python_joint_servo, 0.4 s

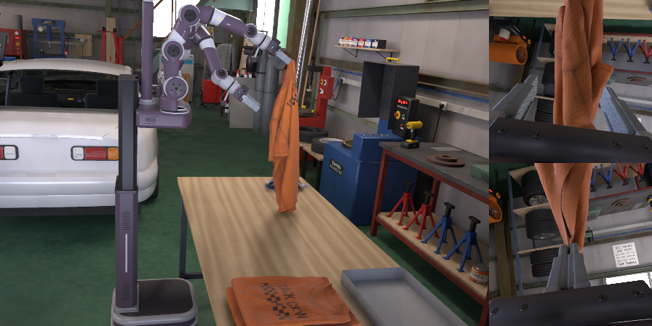R joints 0 -6 17 95 1 15 -1, 570 -190 1558, 85 1 -53, 0 100 0, 3. L joints -56 25 10 110 71 -34 -41, 445 -168 1337, 79 -21 -57, 26 97 -1, 92. Torso joints 991. Base. Camera -106 -2235 1654, 23 93 -27, 97 -22 7
right.servo_j([0.001, -0.103, 0.301, 1.664, 0.020, 0.260, -0.020])
right.gripper.move(0.003)
left.servo_j([-0.979, 0.444, 0.168, 1.921, 1.247, -0.601, -0.714])
left.gripper.move(0.092)
torso.move(0.991)
base.move(0.000, 0.000, 0.000)

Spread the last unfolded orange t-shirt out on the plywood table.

right.servo_j([0.000, -0.105, 0.302, 1.665, 0.018, 0.258, -0.018])
right.gripper.move(0.005)
left.servo_j([-0.916, 0.488, 0.233, 1.868, 1.021, -0.608, -0.555])
left.gripper.move(0.084)
